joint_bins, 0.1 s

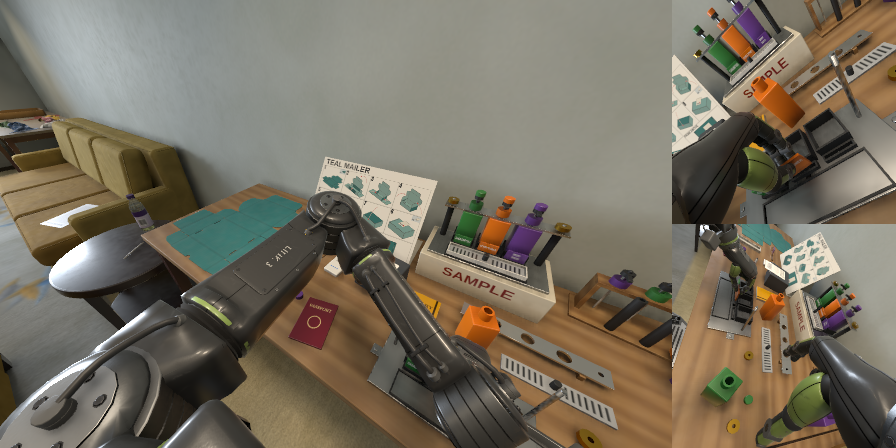R joints 49 78 -17 96 112 -96 -41, 392 -400 240, 0 0 -100, 47 88 0, 96, tips 15 -12 123, 23 106 124, 6 106 125, -10 40 66, -21 39 60. L joints 93 6 -104 124 47 -99 120, 364 -42 72, 9 0 -100, -100 0 -9, 0, tips 15 -38 124, 23 -53 125, 5 -52 126, -10 -43 56, -22 -42 51. Torso joints 356. Base. Head 34 35. Camera 96 46 543, 68 46 -57, 56 -83 0

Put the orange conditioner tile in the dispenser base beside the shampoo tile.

128 128 128 128 128 128 128 255 128 128 128 128 128 128 128 128 128 128 128 128 128 128 128 128 128 128 128 128 128 128 0 128 128 128 128 128 128 128 128 128 128 128 128 128 128 128 128 128 128 128 128 128
